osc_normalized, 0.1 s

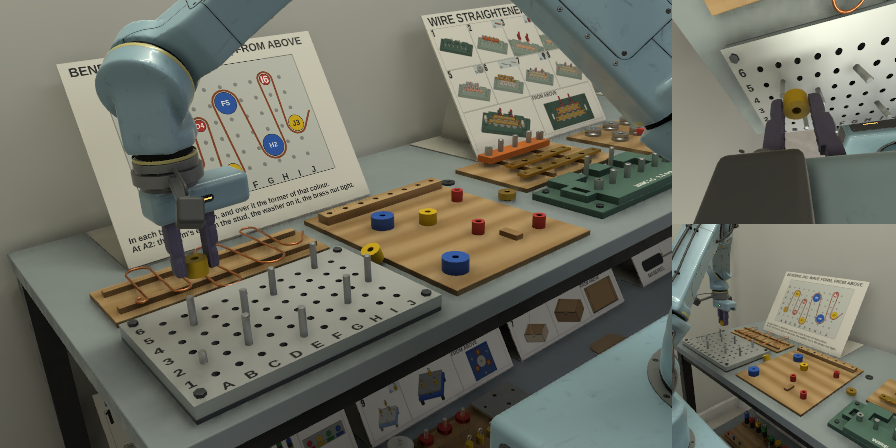R 455 377 89, -1 -1 -100, 3 -100 1, 25. Camera -156 589 368, 78 -51 -37, -57 -82 -6

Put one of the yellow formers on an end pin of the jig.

[-0.004, 0.021, -0.016, 0.000, 0.000, 0.000, 1.00]
